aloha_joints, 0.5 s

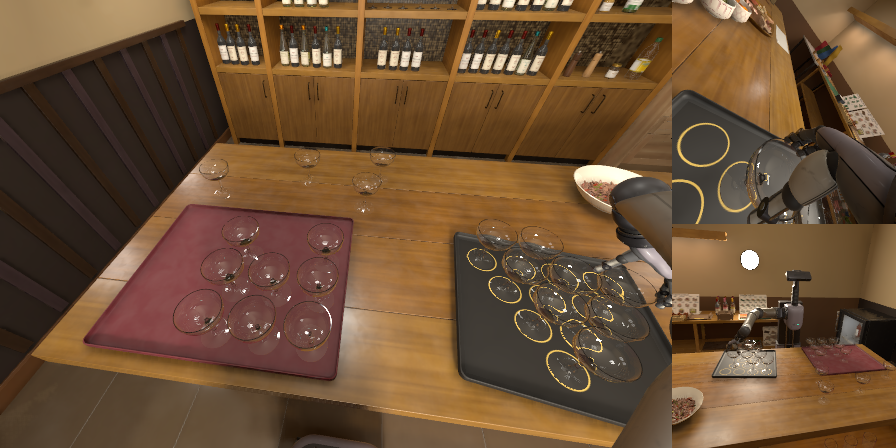R joints 112 48 36 42 -87 -92 112, 486 -549 1032, -1 0 -100, -58 -81 0, 81, tips 9 -10 103, 19 91 103, 3 92 102, -12 90 101. Torso joints 825. Base. Camera 131 8 1498, 68 9 -72, 13 -99 0
[1.959, 0.842, 0.635, 0.740, -1.523, -1.608, 1.949, 1.00, 0.009, -0.010, 0.103, 0.019, 0.091, 0.103, 0.003, 0.092, 0.102, -0.012, 0.090, 0.101, 0.825, 0.000, 0.000, 0.000]

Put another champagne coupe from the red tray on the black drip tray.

[2.121, 0.856, 0.606, 0.944, -1.560, -1.658, 1.988, 1.00, 0.011, -0.019, 0.098, 0.018, 0.098, 0.099, 0.004, 0.099, 0.100, -0.011, 0.098, 0.097, 0.825, 0.000, 0.000, 0.000]
